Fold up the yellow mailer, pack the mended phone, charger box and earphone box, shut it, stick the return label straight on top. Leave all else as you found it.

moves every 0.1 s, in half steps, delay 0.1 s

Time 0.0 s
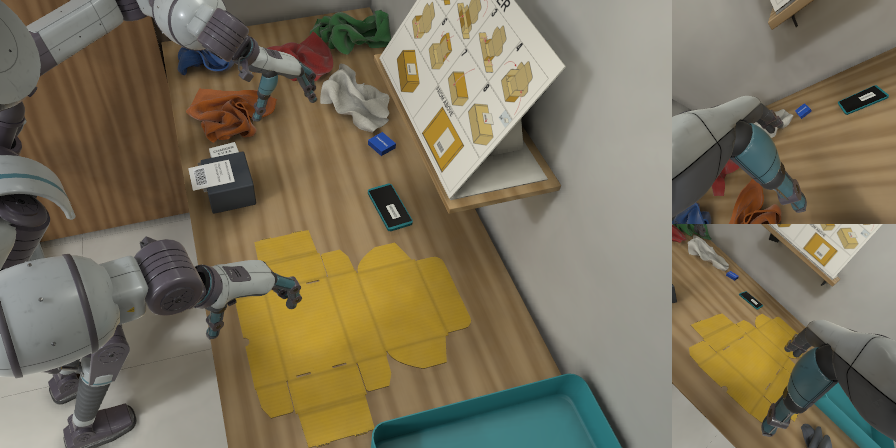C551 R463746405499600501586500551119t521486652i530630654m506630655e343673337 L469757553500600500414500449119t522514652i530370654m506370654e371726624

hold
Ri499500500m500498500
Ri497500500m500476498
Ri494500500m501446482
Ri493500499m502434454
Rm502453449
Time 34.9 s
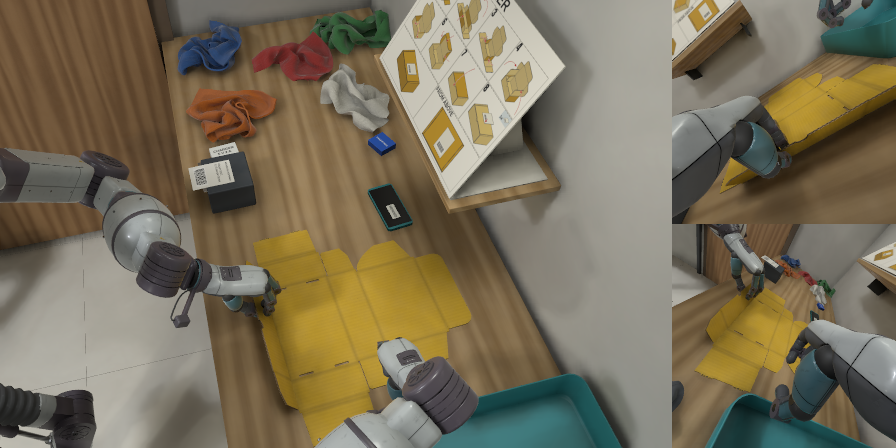C551 R527773382500600500477500597027t524526634i525591635m508554593e453743288 L461795436522597507408523470000t521452652i528434654m506433654e360781515

Rt532519503i500523509m499500518
Rt555544494i502556504m497536555
Rt555566476i505567490m497601552
Rt526574461i510558476m499624514
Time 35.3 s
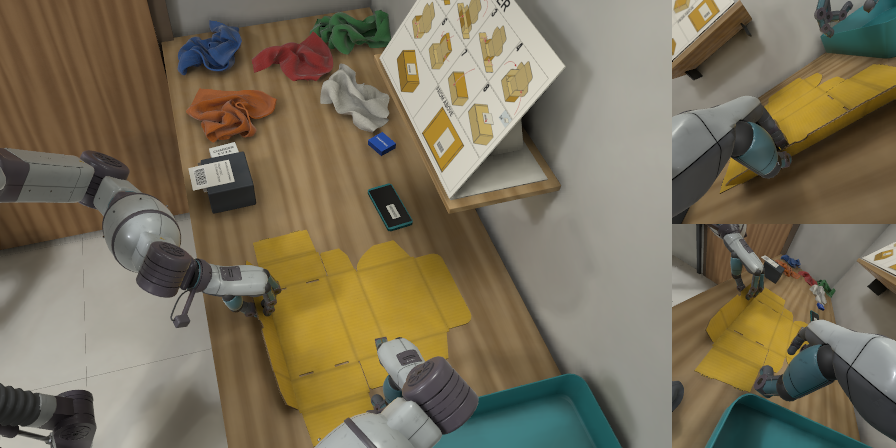C551 R527773382500600500477500597027t570554635i525633644m506570637e453743288 L461795436522597507408523470000t521452652i528434654m506433654e360781515

Rt493562461i511531480m501591481
Rt482537476
Rt491514489i504503496m500512488
Rt493505498m500507492
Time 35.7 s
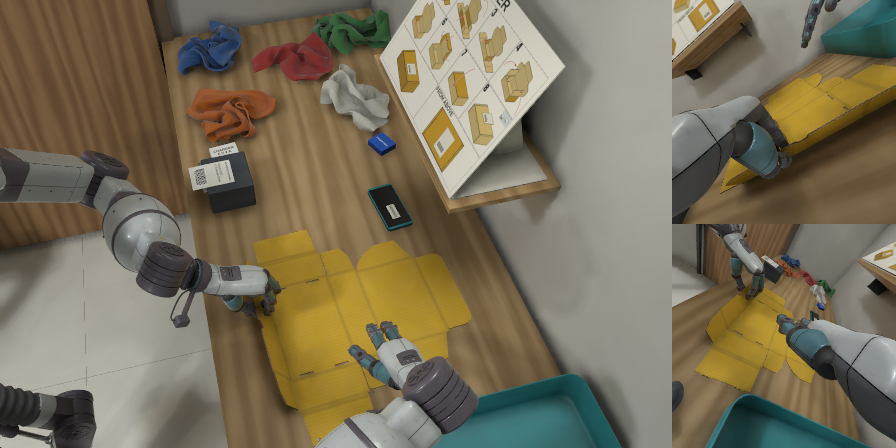C551 R527773382500600500477500597034t577626592i537676621m506683633e453743288 L461795436522597507408523470000t521452652i528434654m506433654e360781515

R504510514499494496500
R512526537497482487500t496501502i500501500m500503497e514498531
R515538556495472482500t500499501
R518538563495468480500t499500500
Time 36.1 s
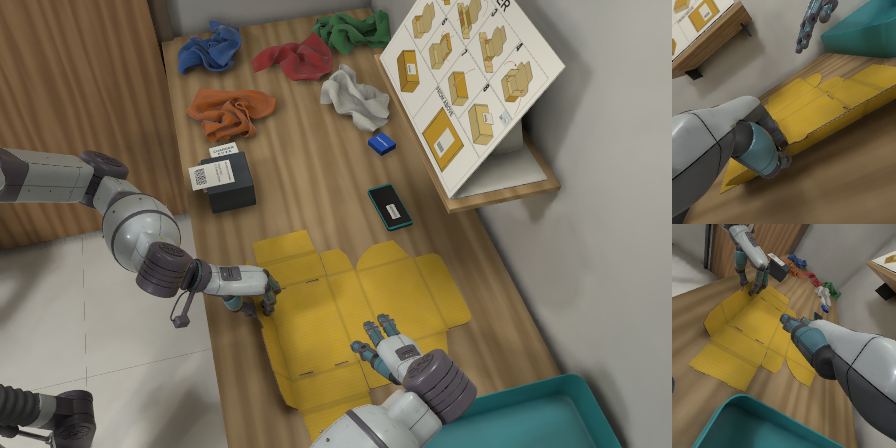C551 R528777387506600499469502595035t574628592i538678619m506689626e454744291 L461795436522597507408523470000t521452652i528434654m506433654e360781515

R518542563495468480500t497501500
R519540559496470478500t498501500
R518540561496470478500
R518544561496470478500
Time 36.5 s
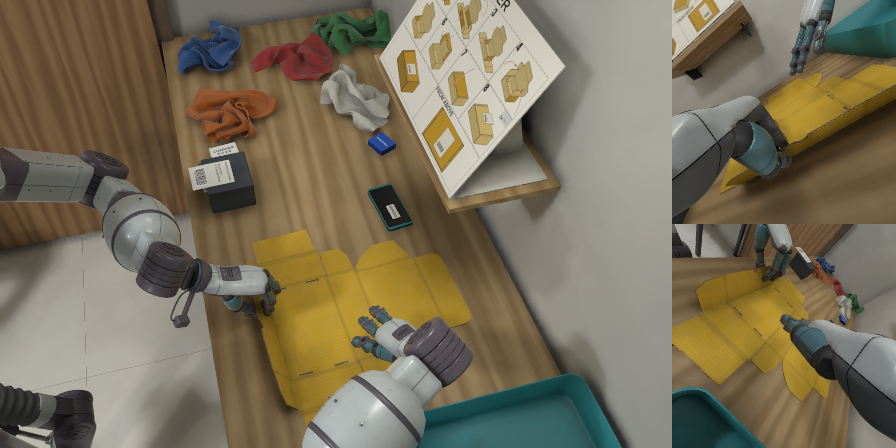C551 R533785399521598499450511586035t573628592i538678619m506690626e458745303 L461795436522597507408523470000t521452652i528434654m506433654e360781515

R513552556497474481500t499500500
R506564543499484487500t499500500
R501562527500492494500
R498550514
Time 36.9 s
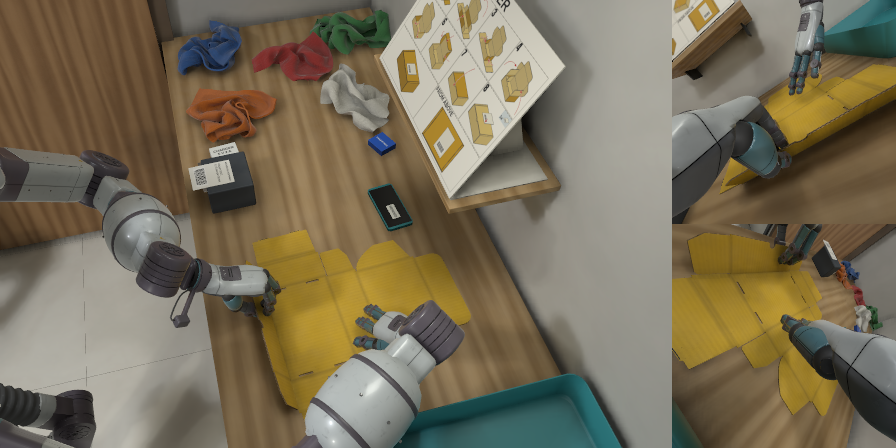C551 R536797410532595502438519577035t572628592i538678620m506690626e460747314 L461795436522597507408523470000t521452652i528434654m506433654e360781515

R498536506
R500530500
R501522498i500501499
Ri500501499
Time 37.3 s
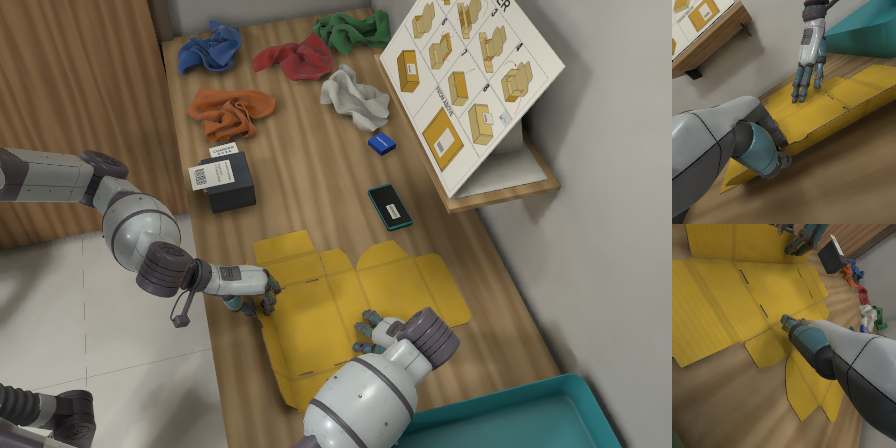C551 R535803411532595503438518576036t572628592i537679618m506691624e459751316 L461795436522597507408523470000t521452652i528434654m506433654e360781515

Ri501500499
Ri502499500m502498503
hold
R498512501i502497503m502497503
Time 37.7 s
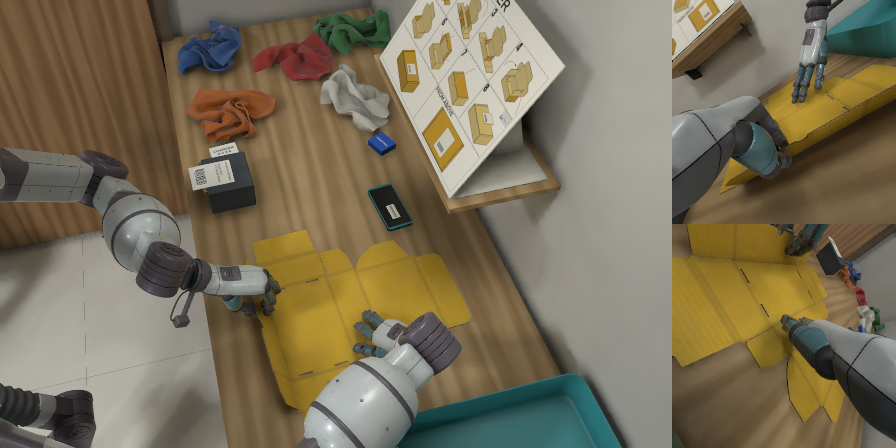C551 R535804411531595504438517576037t572628592i537679616m505691624e458751316 L461795436522597507408523470000t521452652i527434654m506433654e360781515

R498520501m502498503e502498499
R499524502m502497503 L506484502498498508500
R500522500i501497503 L517452505493494523500
Ri502497504m503495505 L531426509489494532500
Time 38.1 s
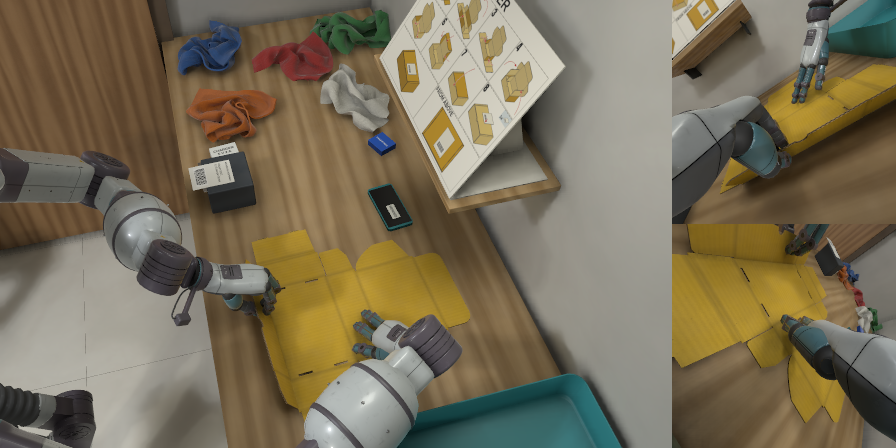C551 R535805412530595506438515577037t572628592i537679616m505692623e458751316 L461793436519598506407520469000t521452652i527434654m506433654e361781515

Ri502498503 L542418512488496536500e601468474
Ri502496506m503495506 L551424517488498536500e600462476
Ri502496505 L561428519488500536500e601442489
Ri502495506m503494507 L571438522487500532500e595414510
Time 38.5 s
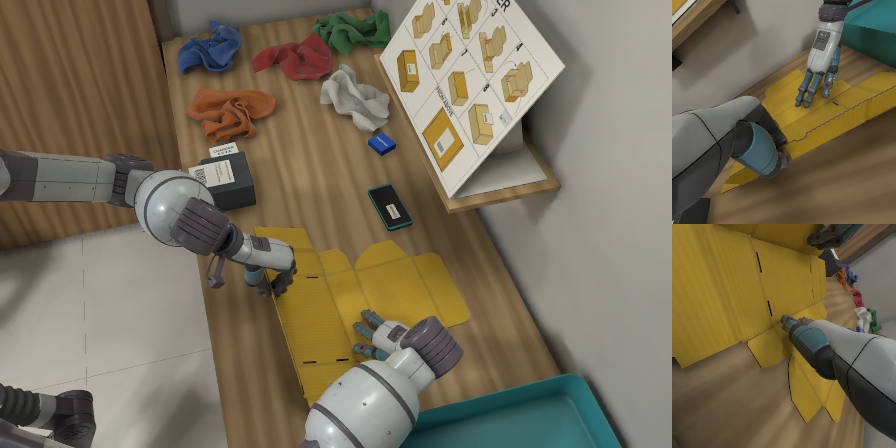C551 R535805412529596507437514577037t572628592i537680617m506692623e458752316 L469778438493600498406493466000t521451652i527434654m506433654e380776510

Ri502494506m503494507 L578444524490500528500e587396524
Ri501495506m503494507 L582454527490500526500t505474489i501520490m500511494e578392526
Ri501495506 L586462528489500524500e568388525
Ri501495506m503494507 L588474527490500522500i498519491e560384523
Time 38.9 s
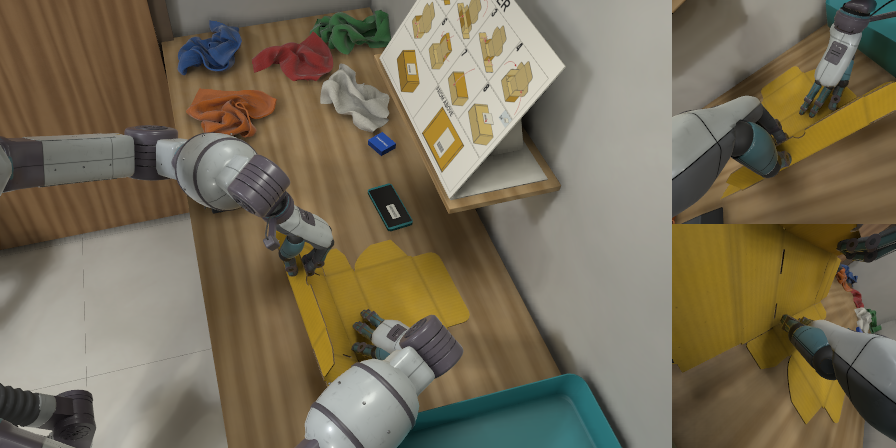C551 R535805412529596507437514577036t572628592i538678618m506690625e458752316 L483767443472596491410471467000t521452652i535435654m506434654e398756513

L592484526490500520500t504472488i491513494m501509495e555390511
Ri501495506 L573494521494500513500e540430499
Rt499501500 L540500511i495517492e518474497
Rt502500500 Lt507474489i498519491
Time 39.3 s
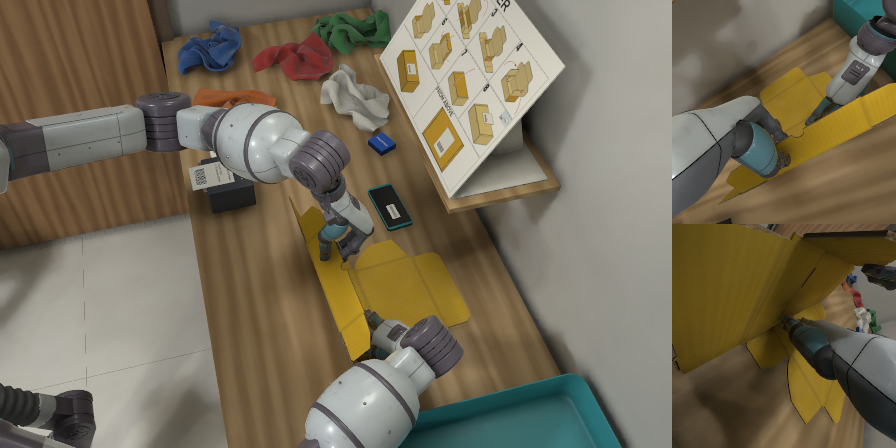C551 R535805412528596507437513577035t570629592i538678619m506690625e458751316 L498763448459590486415457469000t519451651i530434654m505433654e410735515

L501502502499500498500
Rt504499499m502493507 Lt508474489i501520490m501511494
hold
L498506499501500496500
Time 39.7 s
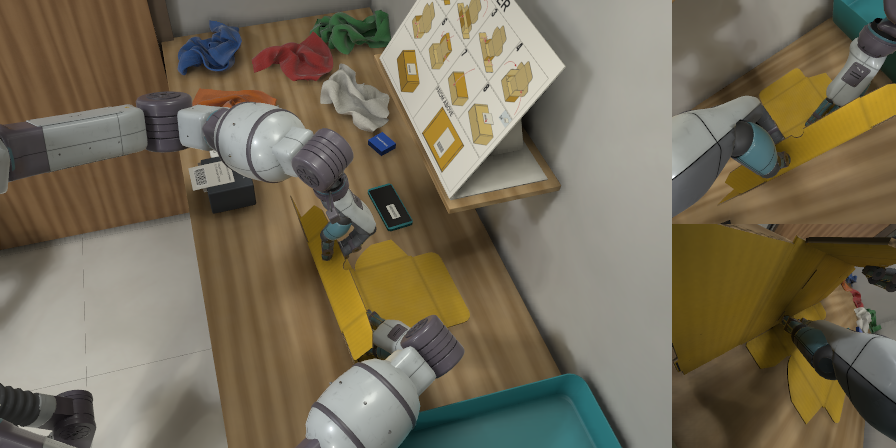C551 R535805412528596507437513577035t569629592i538678619m507690625e458752316 L499763448460590485415457469000t519451651i525434653m505433654e410735515

Rt506498499 L473508492505500491500
Rt506498499 L443512482506500485500
Rt506498499i500495505m502494507 L427518477507500481500
R503514497t502500500 L425524477507498481500
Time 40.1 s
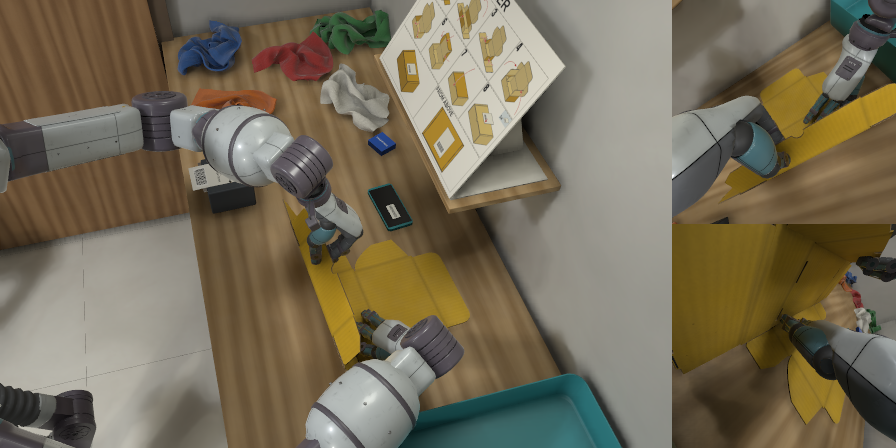C551 R535805412528596507437513577036t574627592i538678619m506689626e458752316 L491764445466593488412464468000t519451651i526435653m505434654e407737518

R503494497t498501500i501494505 L427530477508498479500e452524530
R506470493 L431532479508500479500
R516454473i501495505 L444532484507500483500
R526450451t499500500i500501500m500500499 L458530486503500488500
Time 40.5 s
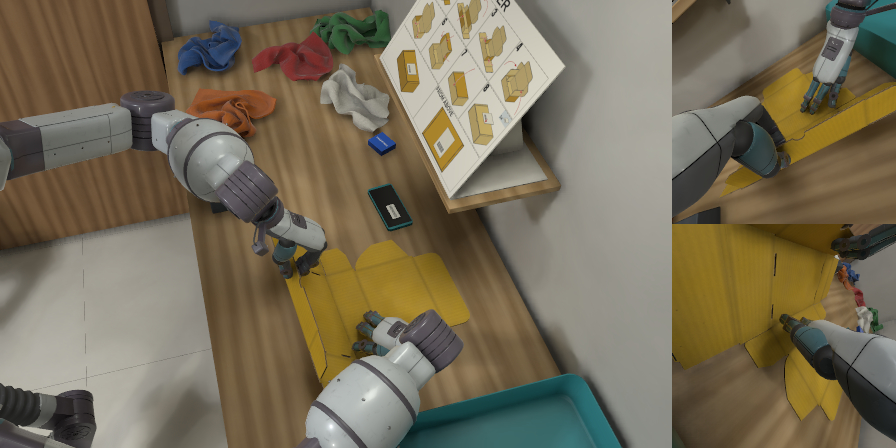C551 R536801411530595504438517576030t573628591i538672624m508685631e459750315 L477770441481598493408480467000t519452652i526435653m505434653e397742524

R534452437t499500500i499503497m498504495 L468530489505500491500
R535458435i499505495m498505494 L472530490505500491500
R535460435 L472530490505500491500
R532464436499502502500 L471532492502500492500
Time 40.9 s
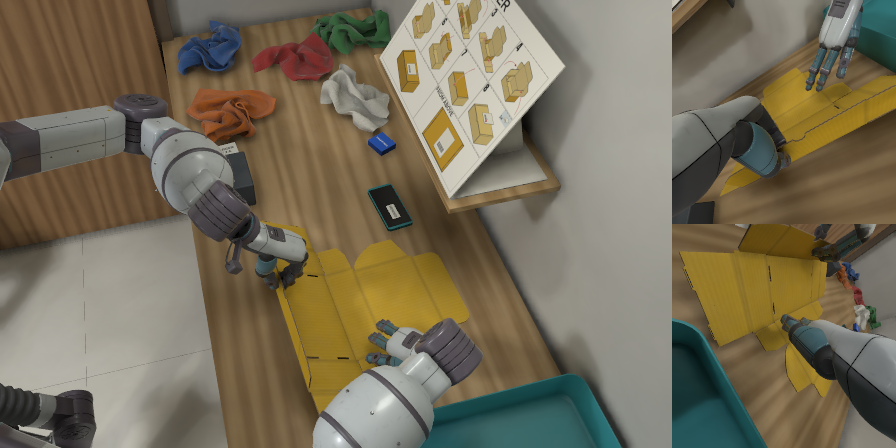C551 R542791398532595502438519576034t572628591i538676620m507688627e460745310 L471776439489599496407488466000t519452652i526435653m505434653e391746526

R520478445497512510500m500501499 L475538493502500494500
R506496458495522519500e503484488 L477544493e481516503
R500502465495528524500 L479548492e483516501
R500504463495530524500 L483546495499500502500t508472488i503519491m501509496
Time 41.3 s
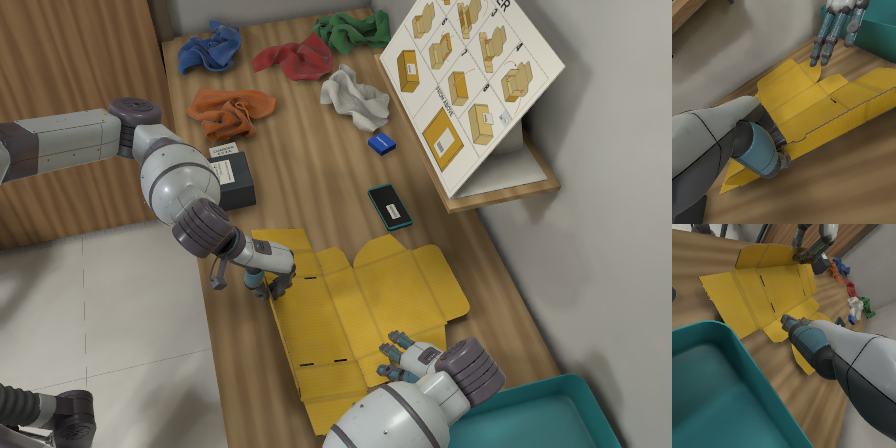C551 R545787387523597498445515582035t572628591i537677619m507689625e461741306 L466784437493600497406492466000t519452652i526436653m505434653e386750527

R499506460495528524500 L487544496499500504500
R499506460495528524500 L492538498498500508500i501518492
R499504460495528524500 L500530500498500508500i498515493
R500504465494528521500 L504522501496500507500
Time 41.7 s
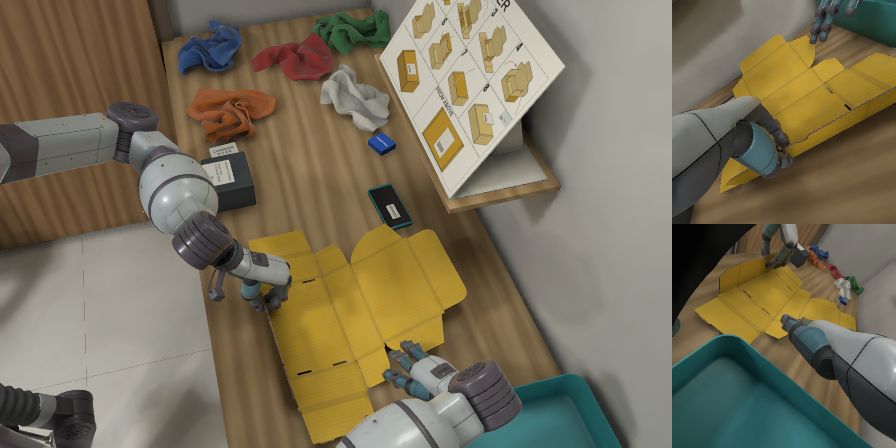C551 R544788379505600492461510591035t572628591i537677619m507690625e461739305 L463792436490599496407489466000t521453652i528436653m505435653e383754526

R500504477496518513500 L502514501i501518492
Lt504471487i498516493
hold
hold
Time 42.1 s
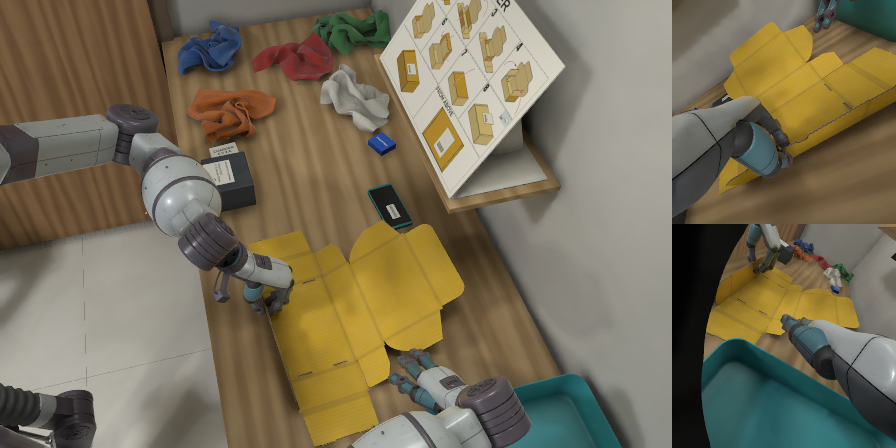C551 R544788375496599490470509595035t572628591i537677619m507690625e461739304 L464794437487599495407486466000t522453652i530435653m505435653e383755526

R499510512498510508500 L492500521500496500500
R497518524496520513500 L483500539500492500500e472488525
R495522532495524517500 L479502552499490502500e464484533
R495520532496524515500 L479502552499490502500
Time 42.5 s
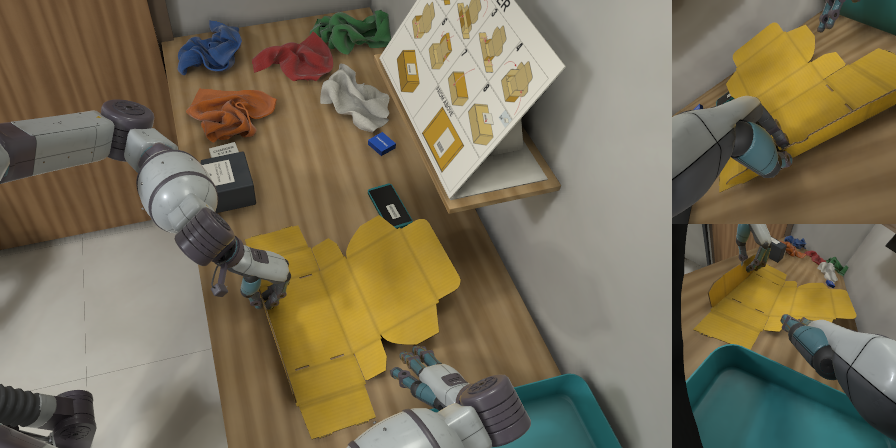C551 R543791378488599488478509597035t572628591i537677619m507690625e462740307 L461794441488599495408487463000t522453652i530436653m505435653e380754529

R495520532496524515500 L480500550499490502500
R496522528496524515500 L478500548500492500500
R496522528498524516500 L479502546500492500500
R497522526496524515500 L481502545499490502500
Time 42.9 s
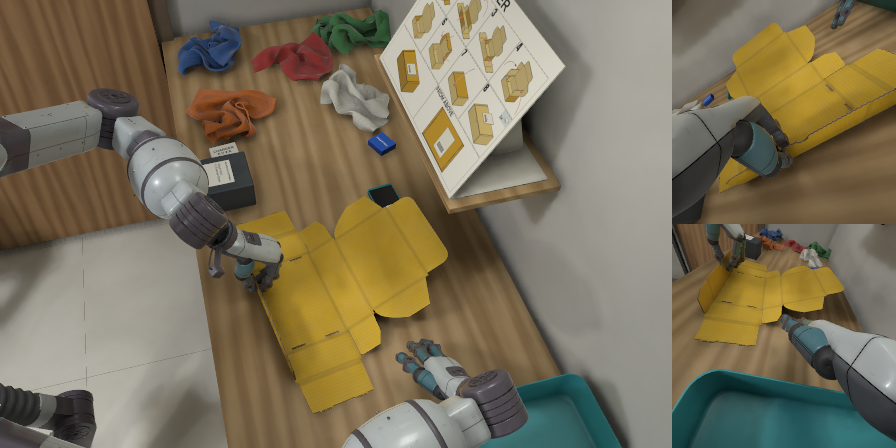C551 R542795384474596488494510599035t572628591i537677619m507690625e463741313 L457794452488599494410487458000t522453652i530436653m505435653e371751535

R497512518497516510500 L487500530
hold
hold
hold
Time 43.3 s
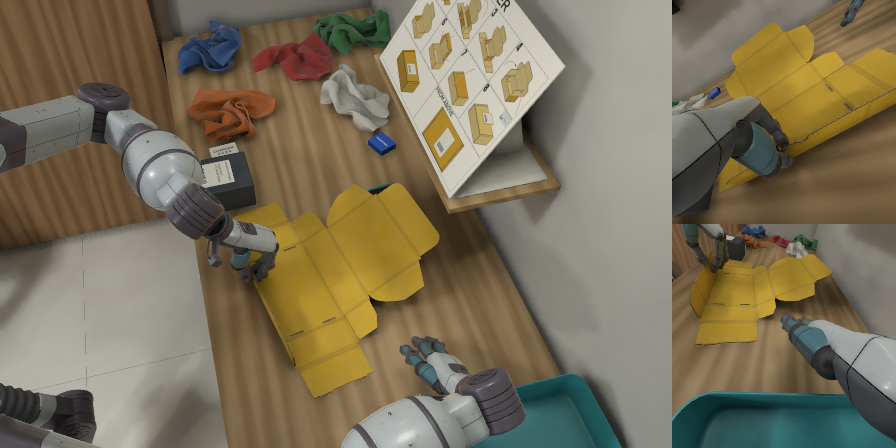C551 R541797387468594490503512599035t572628591i537677619m507690625e463742316 L455794457488599493412486454000t522453652i530436653m505435653e366750538

hold
hold
L503502503500506500500
L505502504500512500500e495484509
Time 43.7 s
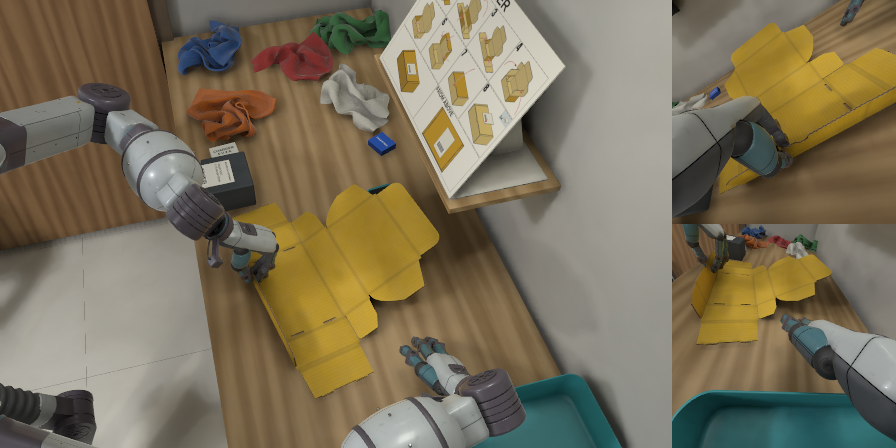C551 R541797387468594490503512599035t572628591i537677619m507690625e463743316 L455794457488599494412486455000t522453652i530436653m505435653e366750538

L507500506500516500500
L507500506500518500500
L507500506500518500500
L507500504499516502500
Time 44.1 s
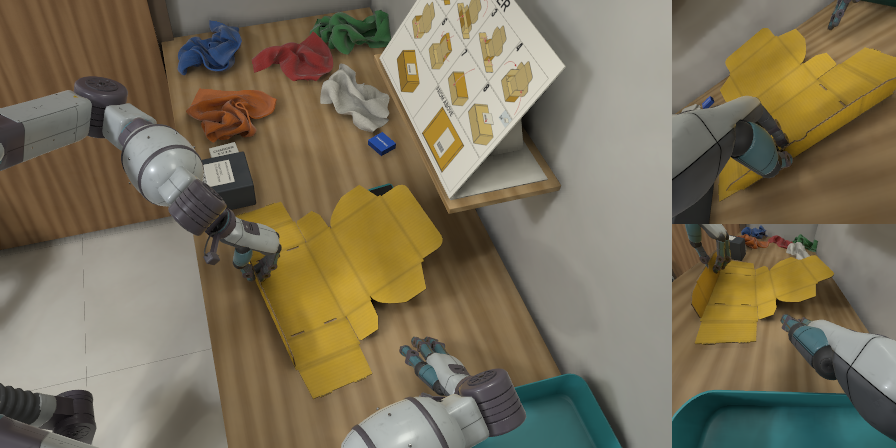C551 R541797387468594490503512599035t572628591i537677619m507690625e463742316 L456794458488599496407487465000t522453652i529435653m505436653e365747540

R500500500 L503500503
hold
hold
hold
R507510535507494496500 L500506500
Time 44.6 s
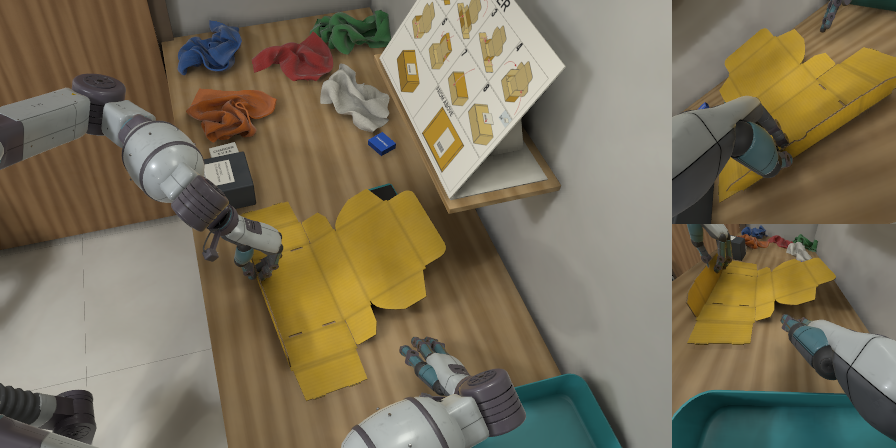C551 R541797387468594490503512599035t572628591i537677619m507690625e463742316 L457794459487599496406486470000t522453652i529435653m505436653e364746541

R516518569512488493500 L502510501
R516524590515486492500 L502514501
R514524589515486492500 L501518502
R497526584516490494500 L501522502t503470487m501506497
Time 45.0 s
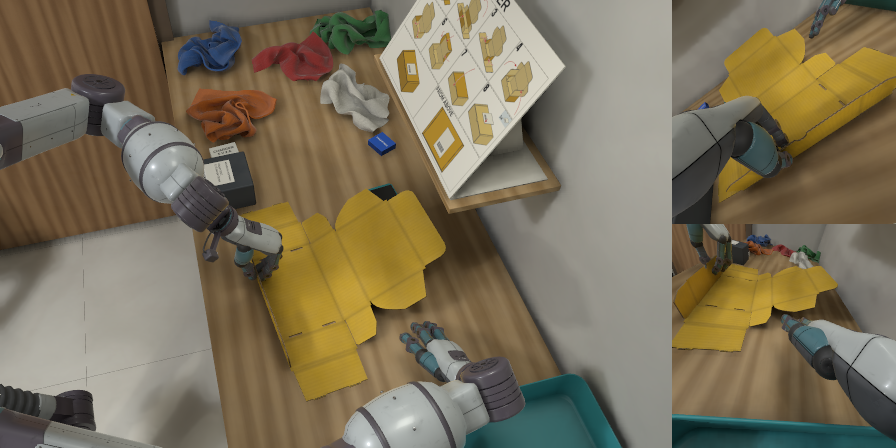C551 R543800399472596495497504600035t572628591i537677619m507690625e464742326 L457794459487599496406487470000t522453652i529435653m505436653e364746541

R483518574517496499500e494518527 L501524502i499518492m501507497
R468490539509504513500
R459456505499508525500 L499524502
R454434485495510532500 L499522502
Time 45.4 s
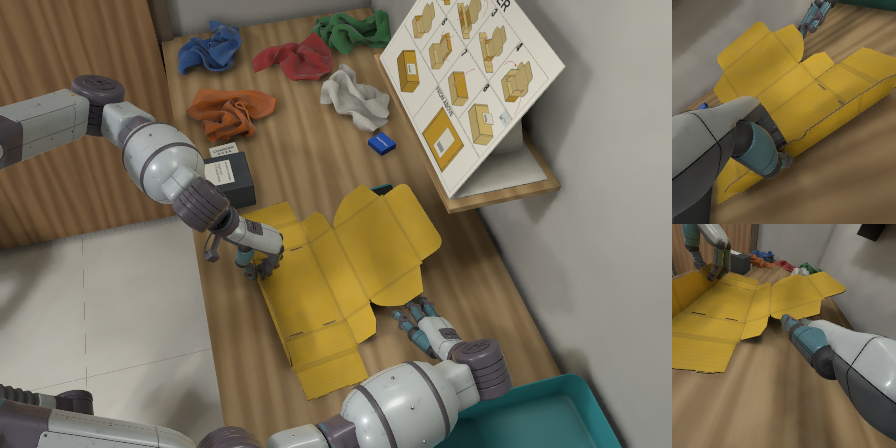C551 R540802413471596503494495600035t572628591i537677620m507690625e464745334 L457795458487599496405487470000t521453652i525436653m506437652e364746541

R453436483495510534500
R455444483492512535500
R456452488490512535500i501501499
R458458488488510536500
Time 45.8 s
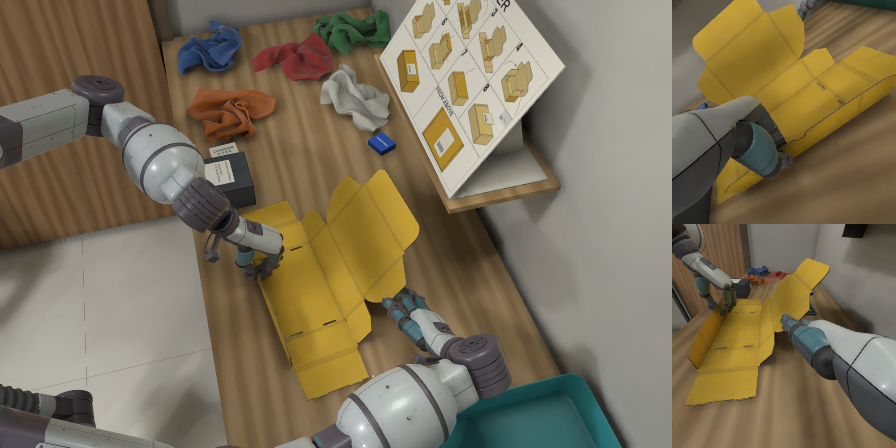C551 R529788410450587502502499600035t572628591i537677620m507690625e463745327 L457795458487599496405487470000t521453652i525436653m506437652e364746541

R460464489488510536500
R460466489486510535500e498500479
R460468489486512534500e495504474
R460466489488512534500i502499501e492506475
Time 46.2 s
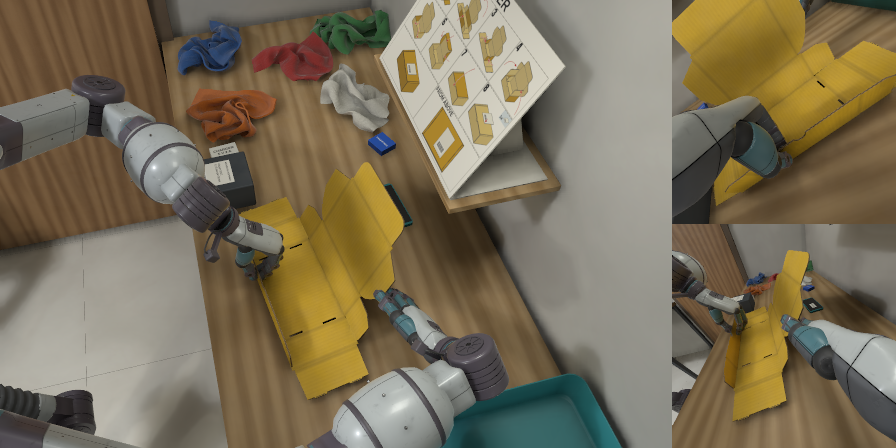C551 R518779407431572499509510599035t572628591i537678619m507690625e462746322 L457795458487599496405487470000t521453652i525436653m506437652e364747541

R459468491488510534500e491510479 L499522502500500500500
R467470493487508532500 L498522501501500496500
R473474499486506529500 L496522501505500491500
R479474502486504527500 L496522501505498489500
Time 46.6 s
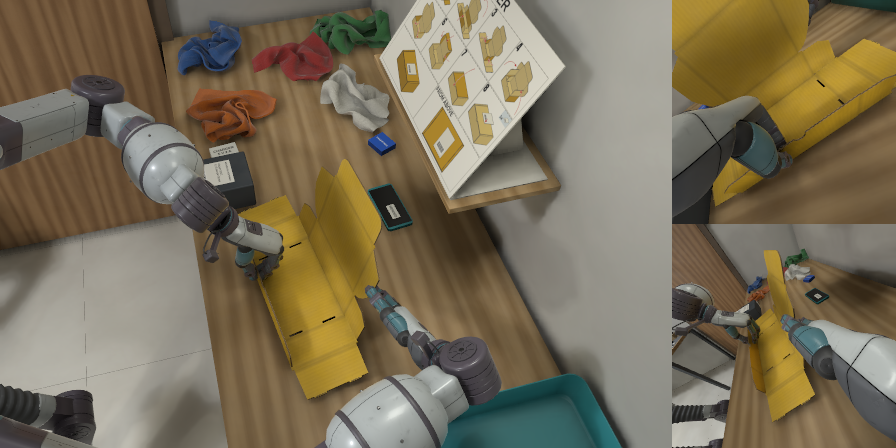C551 R509771404416554499513522597035t572628591i538678619m507690625e461748317 L457795458489599496405488470000t521454652i526436653m506437652e363747541

R477476502486504527500 L496522501504498487500
R477476502486504527500 L495522503504500487500
R477476502486502527500i501499502e502492492 L497522503506500487500
R479476502486502527500t499501500e504482485 L497522503506500487500
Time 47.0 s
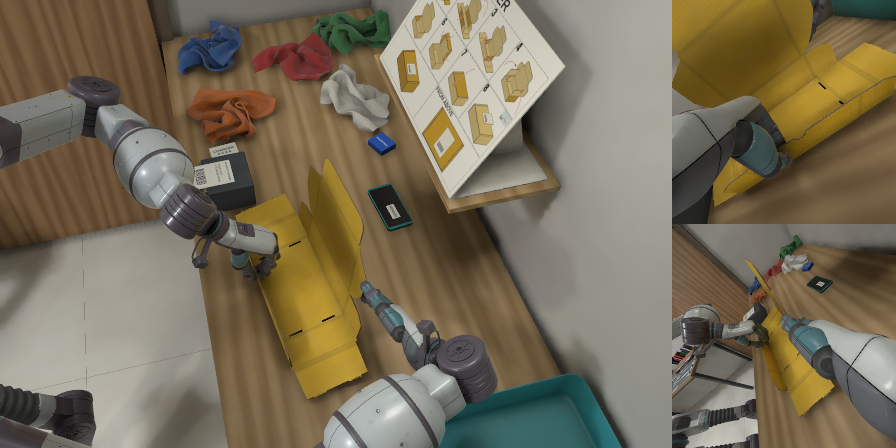C551 R503765404407537498512535593035t572628591i538678618m507690625e460748317 L457795458499600499405499470000t521453652i526436653m506437652e360748541

R476478504487502525500i501498503e502488486 L497522503504500487500
R473494507492498514500t499501500i501496504 L496522501505500483500
R471510513496494499500t501500500i500495505 L494522500508500477500
R471520515498492493500t501499500i500496503m500499501 L493524502510498474500e471516500
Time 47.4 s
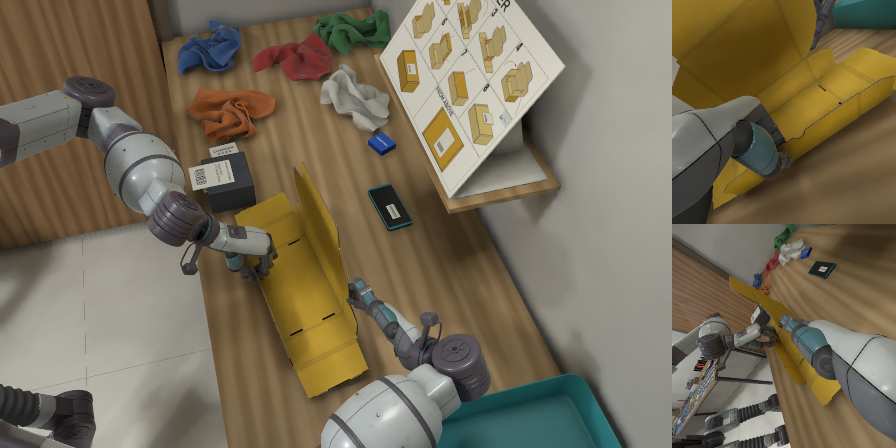C551 R498760404402522498508544589035t573628591i538678619m506690625e460747313 L456795458510599503405510470000t521453652i525436653m506437652e356749542

R471520515500492492500i500499500 L495522503510498474500
R471522513500492492500t499500500i500501499m500499502 L497522503510500474500
R473522515500490492500i499503498m502498503 L496522501508500473500
R475526516501490490500m503498503 L496520501507500477500
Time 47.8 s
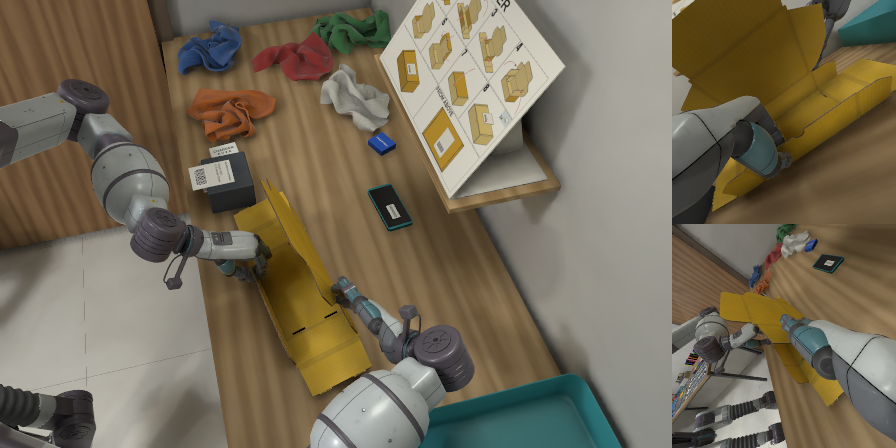C551 R492764406404529494508544589035t573628591i538675621m504690624e459749311 L455795458529595509409530471000t521453652i525436653m506437653e351752542

R481532517501490488500i499501499m503498503 L499520504505500481500
R485536515501490488500m502498503 L501518502506500485500
R486536513501490488500 L499516502506500485500
R486534513501490488500m501499501 L499514502504500485500
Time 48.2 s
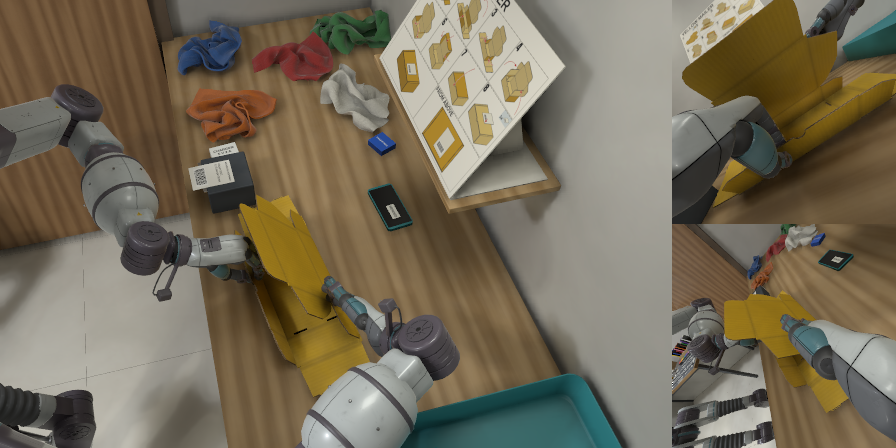C551 R488770409408537489507543590036t573628591i537677620m507691624e458751312 L454796458542590513414544473000t521453652i525435653m506436653e346755541

R486532513501490488500 L499512502504500487500
R487532509503492488500 L499510502502500492500
R491534502503492488500m499498502
R494534498503492488500m498498502e498502493
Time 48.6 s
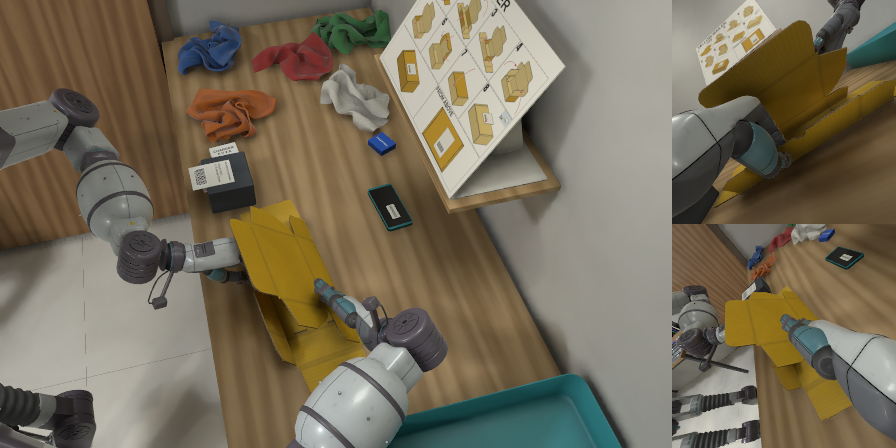C551 R485776411413546485505540591036t573628591i537678619m509691625e457753312 L454796457550585516419553475000t521453652i525435653m506436653e343757540

R494532498503492488500m496497503
R494524500502494494500
Rm494496505
R498510501m493495505
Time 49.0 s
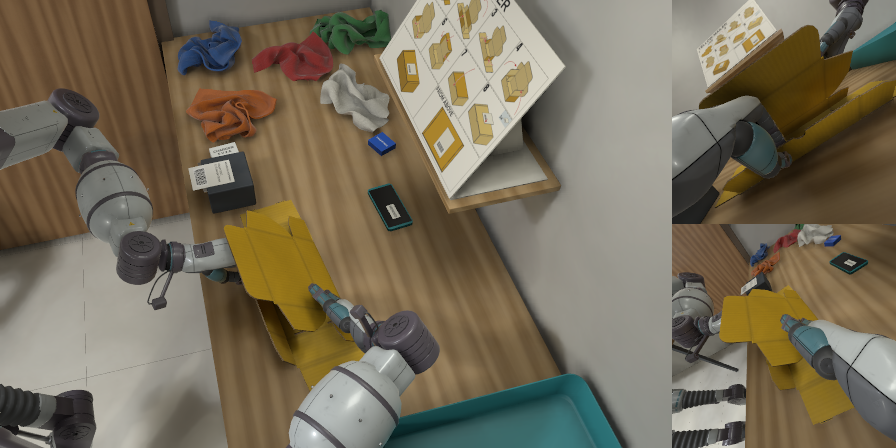C551 R484781411418555485506534594036t573628591i537678619m511691623e455754310 L454796457551585516419553475000t521453652i525435653m506436653e343758540

Rm492495506
Rm492495506
R501504502m491495506
R507498504490498507500m490495506
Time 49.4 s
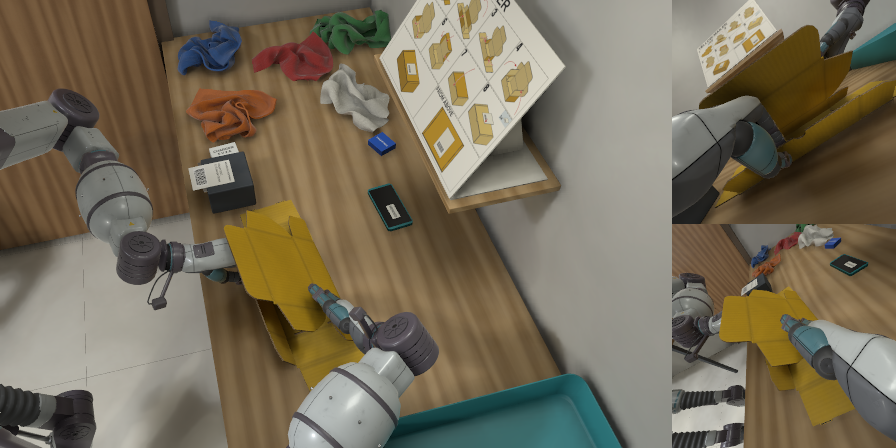C551 R484782411418555485506534594036t573628591i537678619m510691624e455754310 L454796457551585516419553475000t521453652i525435653m506436653e343758540

R512490508489500509500
R517488507489502509500m491495505
R519486507490504507500 L505508504498498506500
R525482507491506510500m497498502 L509508505492498521500e522484504
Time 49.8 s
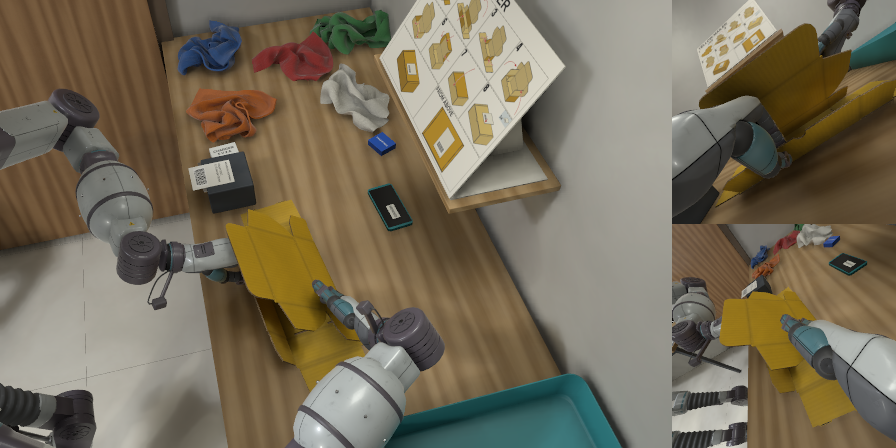C551 R486779412416551484505536593034t573628591i537678619m503688628e457753313 L454796457551585516419553475000t521453652i525435653m506436653e343758540

R529480508492508512500m498499501 L513506506489500532500e533474509
R531482509492508512500m499500500 L517506507487500538500e537472508
R531490507493506509500 L513508506487500540500e538476505
R536496506498504501500m501501499 L513510504487500540500e539478503
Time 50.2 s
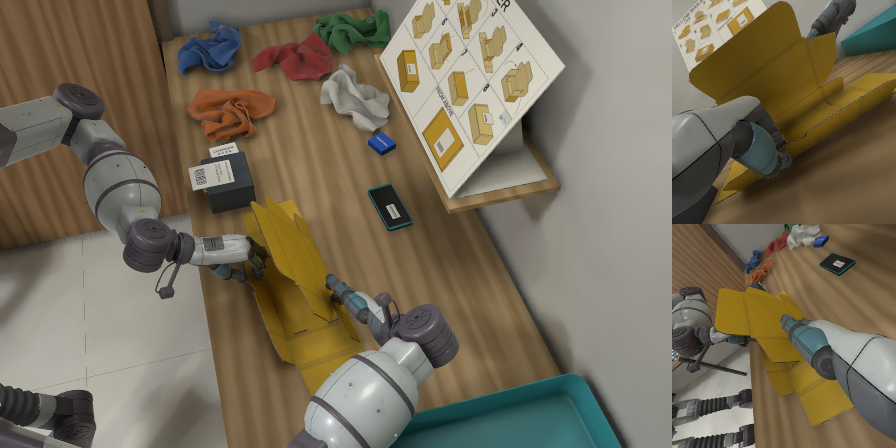C551 R491775414411544487507541591034t572628591i537678619m500687628e459750317 L455796458534593511411536472000t521453652i525436653m506436653e348754541

R537508502501502496500 L510510503487500540500e539480501
R539510501502500494500m502501499 L510512503487500540500e540482499
R542510491503496490500m504501499 L506512502488500534500
R545512480508488479500m504501499 L499514498493500523500
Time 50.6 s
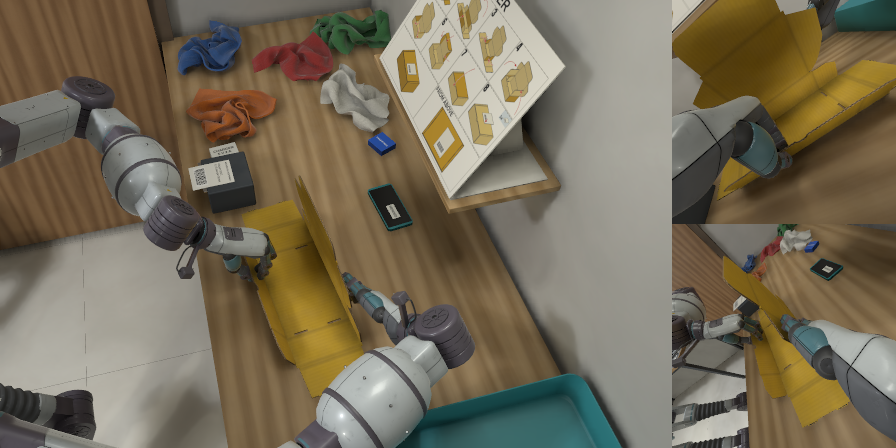C551 R499775414411545489509541591035t572628591i537678619m502688627e462747322 L456795458509600503405510470000t521453652i525435653m506436653e356749542

R549514468513482470500m503501499 L495516496496500513500
R548510464514480466500 L495516496497500510500
R547508467512482466500 L496516499497500510500
R542502475512486466500 L496516499497500510500
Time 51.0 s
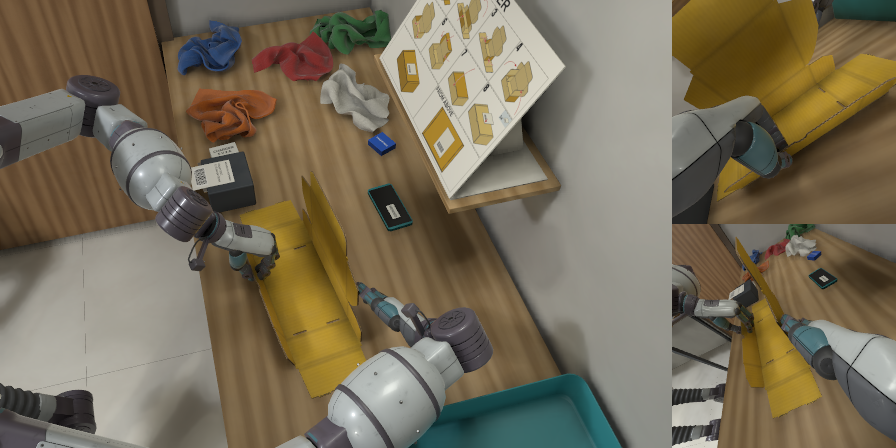C551 R509778409422561484506532594035t572628591i537678619m506689626e464743323 L456795458500600500405500470000t521453652i525435653m506436653e359748542

R537496479512488464500 L494516498497500510500
R534488483513488462500 L494516498497500510500
R530486483513490462500e499488458 L494518498497500510500
R529484487512490464500e496488455 L494518498497500512500
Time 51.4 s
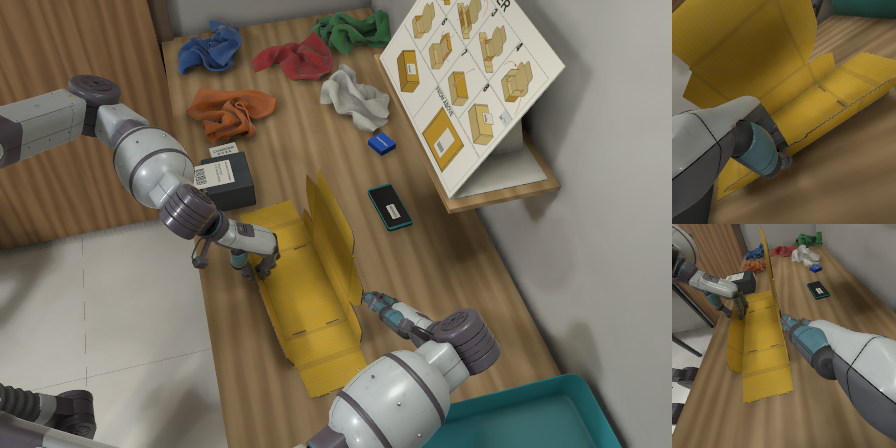C551 R518779404442580484504523597035t572628591i537678619m506689626e464740318 L457795458497600499405497470000t521453652i525435653m506436653e360747542

R529486487512492464500
R528484489515492463500 L496518499497500510500
R529484487515492463500 L496518499497500510500
R529486487512492464500 L494518498497500512500
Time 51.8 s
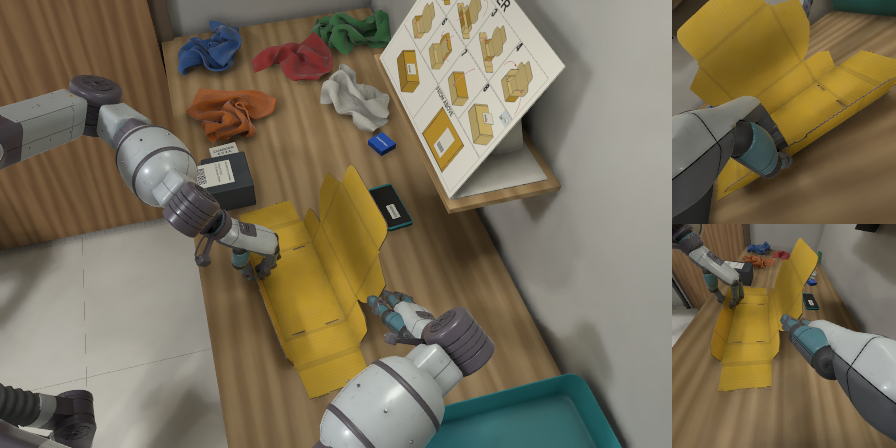C551 R525776401467594489502512599035t572628591i537678619m506689626e463739309 L457795458494600498405493470000t521453652i525435653m506436653e361747541

R527488487512492464500 L494518498
R527488487512490464500 L496518499497500510500
R522490489511492470500
R514494496 L494518498498500508500
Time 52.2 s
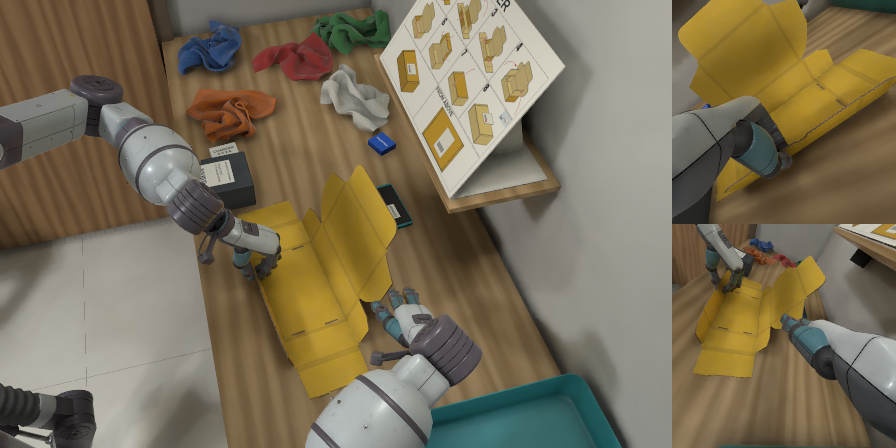C551 R531773399493600497498503600035t572628591i537678619m506689626e459740300 L457795458490599496405490470000t521453652i525435653m506436653e362747541

hold
R502502501502500501500
R502502501 L494518498
R502502501500500500500
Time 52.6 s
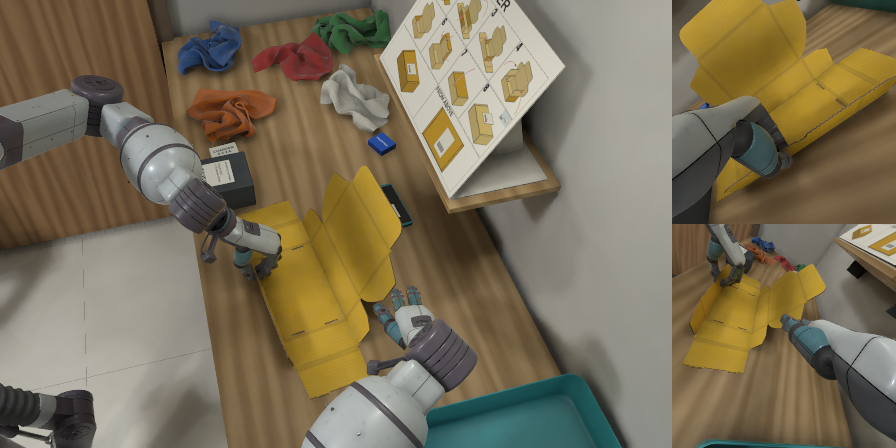C551 R533772398500600500497500600035t572628591i537678619m506689626e458741298 L457795458489599496405488470000t521453652i525435653m506436653e363747541

Rt503499501i500498502
Rt521481512i498489512m500493506
Rt526447534i496477521m500478517
Rt503412553i494467526m500463523
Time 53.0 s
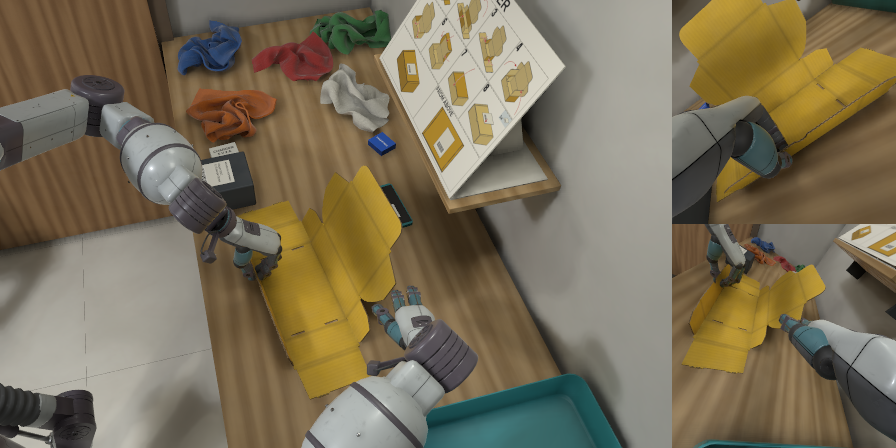C551 R533772398500600500497500600037t579624594i537674623m506688628e458741298 L457795458489599496405488470000t521453652i525435653m506436653e363747541

Rt453393550i495468520m500460518
Rt426409527m500469511
Rt446446507i499486506m500479505
Rt471476496m500488502
